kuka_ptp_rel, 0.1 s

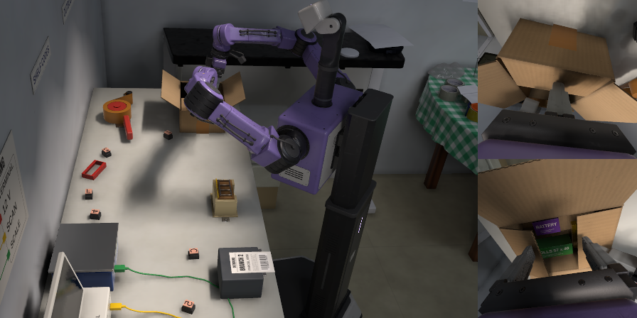R joints 112 36 85 91 -42 -107 52, 545 -118 996, 15 10 -98, -60 80 0, 93. L joints 133 28 56 107 -57 -37 25, 529 -18 972, 38 -52 -77, 80 59 0, 0. Torso joints 640. Base. Camera -462 1522 1971, 38 -73 -57, -86 -51 7

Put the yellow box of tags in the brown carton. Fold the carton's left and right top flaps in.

R: PTP_REL {A1 -0.33, A2 0.03, A3 -0.47, A4 0.59, A5 -0.83, A6 1.02, A7 -0.05}
R: GRIP(93.0)
L: PTP_REL {A1 0.00, A2 0.71, A3 1.56, A4 -2.73, A5 3.77, A6 -3.53, A7 -2.53}
L: GRIP(0.1)
